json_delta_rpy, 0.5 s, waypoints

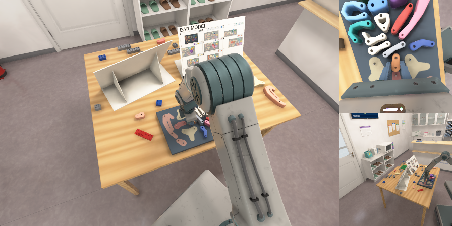R 333 443 43, 17 -10 -98, -49 -87 0, 25. Base. Head 48 58. Camera -30 202 788, 35 39 -85, 74 -67 0

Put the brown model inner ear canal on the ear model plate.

{"arm": {"position": {"x": 0.8, "y": -0.7, "z": -0.7}, "rotation": {"roll": -0.2, "pitch": 0.3, "yaw": 0.0}, "grip": 0.37}, "head": {"pan": -0.1, "tilt": 0.0}}
